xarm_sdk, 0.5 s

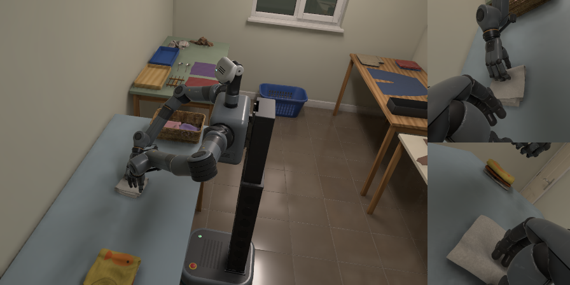R 512 45 823, 2 21 -98, 3 98 21, 34, tips 17 21 123, 26 71 125, 6 72 124, -15 70 121. L 409 273 984, -5 8 -100, -56 82 9, 28, tips 17 -25 124, 26 -69 124, 6 -69 125, -15 -69 121. Base. Camera -18 1423 2098, 7 -82 -57, -98 -15 9
right.set_servo_cartesian([511.9, 45.1, 823.0, 168.1, 0.9, 178.0])
right.set_gripper_position(304)
right.move_thumb(16.7, 20.7, 123.5)
right.move_index(25.8, 71.5, 124.6)
right.move_middle(5.6, 71.5, 124.2)
right.move_ring(-14.7, 70.5, 121.2)
left.set_servo_cartesian([409.3, 272.8, 983.5, 174.8, 0.2, -145.7])
left.set_gripper_position(244)
left.move_thumb(17.2, -24.9, 123.5)
left.move_index(25.5, -69.0, 124.3)
left.move_middle(5.6, -69.0, 124.6)
left.move_ring(-14.6, -69.1, 120.8)
base.move(0.0, 0.0, 0.0)

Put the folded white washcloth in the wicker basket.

right.set_servo_cartesian([511.8, 52.6, 820.3, 168.4, 0.8, 178.0])
right.set_gripper_position(168)
right.move_thumb(16.7, 27.2, 123.5)
right.move_index(25.4, 62.1, 124.6)
right.move_middle(5.6, 63.2, 124.9)
right.move_ring(-13.2, 59.3, 121.3)
left.set_servo_cartesian([409.7, 272.8, 983.3, 174.8, 0.2, -145.7])
left.set_gripper_position(238)
left.move_thumb(17.1, -25.1, 123.5)
left.move_index(25.6, -69.1, 124.3)
left.move_middle(5.6, -69.1, 124.5)
left.move_ring(-14.8, -69.0, 120.8)
base.move(-0.1, 0.0, 0.0)
